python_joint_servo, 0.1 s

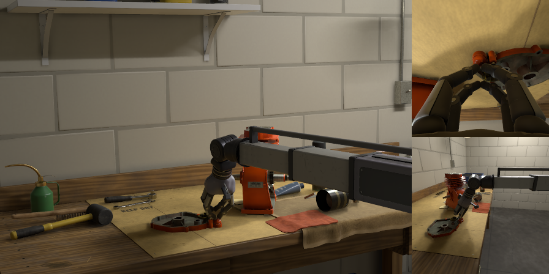R joints 37 179 190 -8 -65 -70, 793 -595 46, 26 -36 -90, 82 57 1, 2, tips 18 -8 146, 18 10 147, -18 6 146, -18 -6 146. Torso joints 799. Camera 245 1074 531, 32 -94 -14, -95 -32 -2
arm.servo_j([0.641, 0.179, 0.190, -0.146, -1.132, -1.214])
arm.gripper.move(0.002)
arm.move_thumb(0.018, -0.008, 0.146)
arm.move_index(0.018, 0.010, 0.147)
arm.move_middle(-0.018, 0.006, 0.146)
arm.move_ring(-0.018, -0.006, 0.146)
torso.move(0.799)

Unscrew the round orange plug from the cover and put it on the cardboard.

arm.servo_j([0.692, 0.177, 0.188, 0.094, -1.110, -1.775])
arm.gripper.move(0.000)
arm.move_thumb(0.018, -0.003, 0.144)
arm.move_index(0.018, 0.000, 0.143)
arm.move_middle(-0.018, 0.000, 0.143)
arm.move_ring(-0.018, 0.001, 0.142)
